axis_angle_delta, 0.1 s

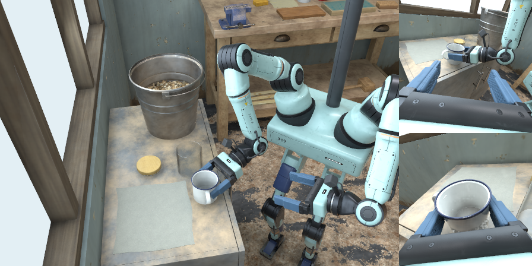R 451 -197 858, 91 -30 -28, -31 -95 -1, 81. L 401 53 960, 3 -98 -21, -100 -3 0, 94. Camera 1086 274 1748, -61 -47 -64, -59 81 -3

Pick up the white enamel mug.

right position: 0.0 0.0 3.5; rotation: 0.67 0.33 -0.67 1.5; gripper: 7.1
left position: 0.0 0.0 0.0
